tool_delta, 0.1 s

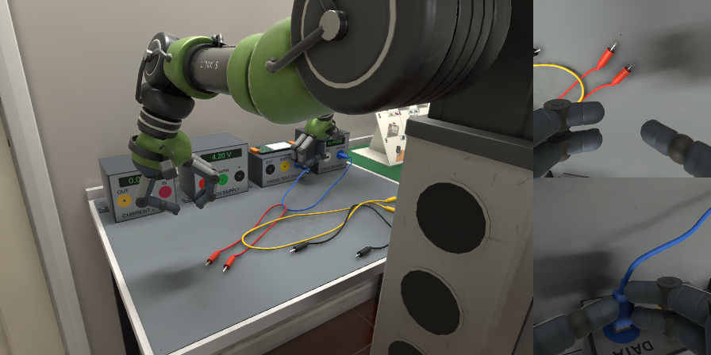R 109 345 922, -34 92 -17, -70 -37 -61, 6, tips 0 -11 128, 12 10 130, -12 14 132. L -127 279 536, 27 95 17, -92 31 -25, 26, tips 0 22 129, 12 -21 131, -12 -21 131. Base. Camera 392, 1 38 93, 100 -1 0

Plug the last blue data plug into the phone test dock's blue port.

R488499498500499500494t500505497i500496498m500492496 L499500500500500500501t500500500i500500500m500500500 B500500500
